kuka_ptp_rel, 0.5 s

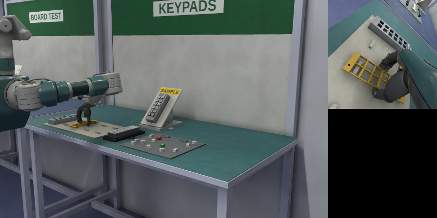R joints 95 20 -105 85 119 -44 -38, 527 116 842, -1 2 -100, 0 100 2, 46, tips 15 16 125, 23 77 126, 6 77 125, -10 40 62, -21 39 57. Torso joints 579. Base. Camera -648 -1428 1300, 76 63 -20, 64 -77 0

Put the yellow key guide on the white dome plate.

PTP_REL {A1 0.91, A2 0.32, A3 0.77, A4 0.27, A5 0.31, A6 -1.11, A7 0.49}
GRIP(31.5)
SET_ring({ring_x 0.2, ring_y 0.8, ring_z -3.3})
SET_little({little_x -0.4, little_y 0.1, little_z -2.4})
